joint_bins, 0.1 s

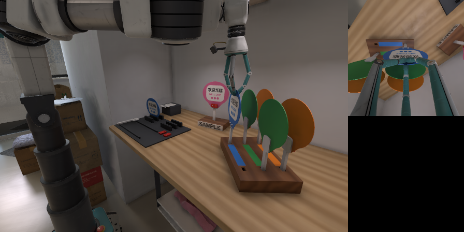R joints 76 60 -64 91 80 -101 12, 606 -457 1089, 6 -3 -100, 96 27 5, 0, tips 0 -4 199, 4 3 199, -6 4 199. Torso joints 454. Base. Camera 5 -786 1209, 61 73 -31, 76 -65 -4

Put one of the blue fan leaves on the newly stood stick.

128 128 128 128 128 128 128 0 128 120 130 136 132 130 121 132 130 128 128 128 128
